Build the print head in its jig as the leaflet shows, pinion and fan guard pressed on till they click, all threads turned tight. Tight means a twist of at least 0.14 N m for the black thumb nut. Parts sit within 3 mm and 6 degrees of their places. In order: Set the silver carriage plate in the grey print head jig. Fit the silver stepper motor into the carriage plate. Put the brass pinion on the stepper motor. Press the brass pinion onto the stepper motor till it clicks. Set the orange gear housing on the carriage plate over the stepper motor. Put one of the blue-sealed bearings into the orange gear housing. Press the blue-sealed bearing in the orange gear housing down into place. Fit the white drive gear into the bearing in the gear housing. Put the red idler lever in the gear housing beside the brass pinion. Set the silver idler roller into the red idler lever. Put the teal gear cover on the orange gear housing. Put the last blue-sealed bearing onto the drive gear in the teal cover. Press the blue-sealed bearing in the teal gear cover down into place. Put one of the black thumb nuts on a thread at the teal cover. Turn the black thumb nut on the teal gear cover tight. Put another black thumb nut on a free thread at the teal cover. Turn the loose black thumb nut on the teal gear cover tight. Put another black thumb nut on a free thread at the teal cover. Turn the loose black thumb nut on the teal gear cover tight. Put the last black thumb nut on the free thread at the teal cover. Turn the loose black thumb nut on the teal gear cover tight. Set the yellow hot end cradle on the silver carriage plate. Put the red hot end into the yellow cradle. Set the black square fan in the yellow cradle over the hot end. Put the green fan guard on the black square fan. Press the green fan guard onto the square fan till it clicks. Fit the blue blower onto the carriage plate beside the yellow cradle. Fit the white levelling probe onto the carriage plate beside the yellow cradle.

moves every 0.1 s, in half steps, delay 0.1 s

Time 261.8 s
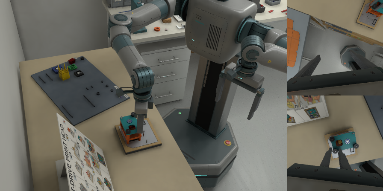C541 R505740470500600500493500600028e479667551 L593702465500600500425500567128e674655456

R499498502500356500500
R499498502500356500500
R499498502500354500500
R501498503500362500500
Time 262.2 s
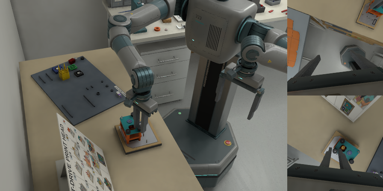C541 R505740470500600500421500561028e479668552 L593702465500600500425500567128e674655456

R501498503499402502500
R501498503499448502500
hold
hold
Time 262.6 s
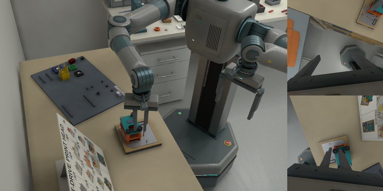C541 R505740470500600499400500502028e479669552 L593702465500600500425500567128e674655456

hold
R501498503500548500488
R501498503500594500500e507490497
R501498503500632500500
